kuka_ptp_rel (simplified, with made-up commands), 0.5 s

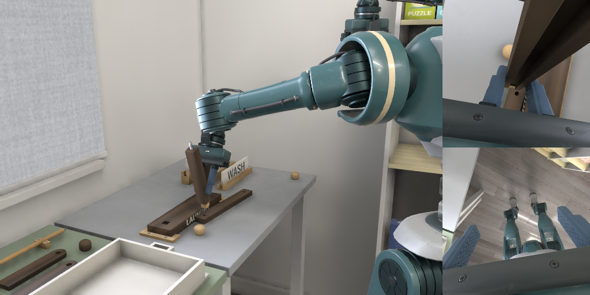R joints 121 12 -93 84 -60 97 -107, 416 2 457, 0 0 -100, 0 -100 0, 110. L joints 63 56 -77 73 67 -101 156, 434 475 117, -34 30 -89, 66 75 0, 27. Torso joints 484. Base. Camera -721 673 560, 94 -21 -26, -22 -98 -2

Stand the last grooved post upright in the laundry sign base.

R: PTP_REL {A1 0.06, A2 0.02, A3 0.04, A4 0.01, A5 0.04, A6 0.05, A7 0.02}
L: PTP_REL {A1 2.53, A2 -7.97, A3 -8.37, A4 -21.53, A5 -7.24, A6 -2.39, A7 -11.94}
L: GRIP(0.0)
